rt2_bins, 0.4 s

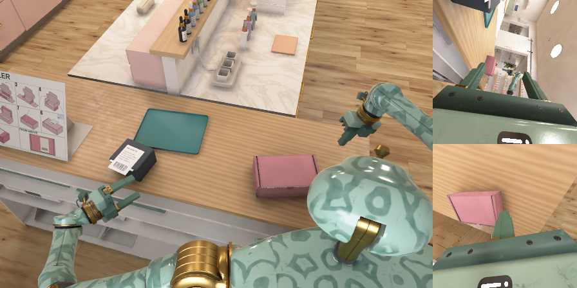R 588 -197 161, 1 31 -95, 17 -94 -31, 0. L 426 479 130, 64 -76 -5, 4 -3 100, 81. Base. Camera -135 197 1007, 64 2 -76, 1 -100 -2

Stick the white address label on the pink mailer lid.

0 128 128 128 128 128 128 255 128 128 128 128 128 128 68 123 191 114
